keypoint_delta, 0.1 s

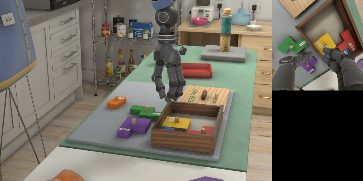R 105 509 1385, 2 99 -11, 55 -10 -83, 28, tips 0 -26 177, 15 25 178, -15 24 178. Camera 643, 0 34 94, 100 0 0

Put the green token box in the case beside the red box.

R455501542499500511519501516t500500500i500500500m500500500
